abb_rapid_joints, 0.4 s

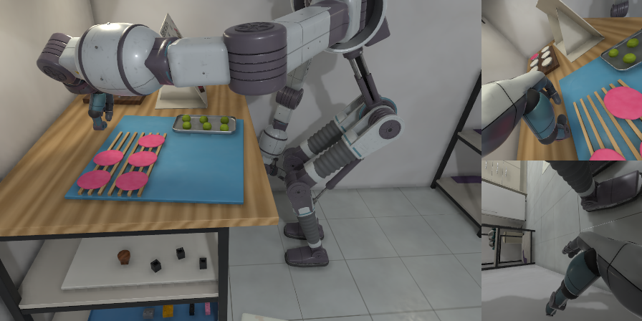R joints 37 17 -66 25 60 -84 -53, 6 -358 232, -80 -60 1, -47 62 -62, 119, tips 21 -14 152, 30 130 154, 6 130 155. L joints 113 63 -88 81 123 -70 -74, 753 403 876, 1 -1 -100, -12 99 -1, 15, tips 24 -33 133, 26 -83 135, 8 -54 93. Torso joints 379. Base. Camera 333 1229 1306, 2 -84 -54, -100 -5 3
T_ROB_R: MoveAbsJ [36.6,17.1,-65.5,25.2,59.8,-84.4,-53.1], vmax, fine, tool0;
T_ROB_R: g_MoveTo 119.0;
T_ROB_R: Set_thumb [21.3,-13.6,151.9];
T_ROB_R: Set_index [29.9,129.6,153.6];
T_ROB_R: Set_middle [5.8,130.3,154.5];
T_ROB_L: MoveAbsJ [112.8,63.1,-87.9,80.8,122.9,-69.8,-73.9], vmax, fine, tool0;
T_ROB_L: g_MoveTo 15.3;
T_ROB_L: Set_thumb [24.1,-33.0,133.5];
T_ROB_L: Set_index [25.5,-83.0,135.4];
T_ROB_L: Set_middle [8.5,-54.4,92.5];
Set_torso [378.9];
Set_base [0.0,0.0,0.0];

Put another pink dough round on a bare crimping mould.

T_ROB_R: MoveAbsJ [36.8,16.4,-65.5,23.8,59.8,-84.0,-53.8], vmax, fine, tool0;
T_ROB_R: Set_thumb [21.2,-13.5,151.9];
T_ROB_R: Set_index [30.0,129.5,153.6];
T_ROB_R: Set_middle [5.7,130.2,154.5];
T_ROB_L: MoveAbsJ [111.2,67.6,-87.2,77.4,124.9,-76.4,-84.2], vmax, fine, tool0;
T_ROB_L: g_MoveTo 15.4;
T_ROB_L: Set_thumb [24.1,-33.5,133.5];
T_ROB_L: Set_index [25.3,-82.3,135.3];
T_ROB_L: Set_middle [8.5,-54.1,91.8];
Set_torso [380.2];
Set_base [0.1,-0.1,0.0];
